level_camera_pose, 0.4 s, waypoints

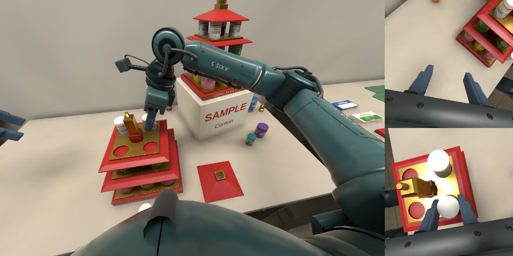R -130 251 291, -40 91 -8, -18 0 98, 35. L -443 222 232, 38 86 33, 64 0 -76, 60. Base. Head -10 44. Camera 1197, 0 69 72, 100 0 0
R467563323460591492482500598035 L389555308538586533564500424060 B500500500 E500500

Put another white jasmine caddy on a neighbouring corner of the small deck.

R467563323460591492482500598046 L389555308538587532564500423060 B499500500
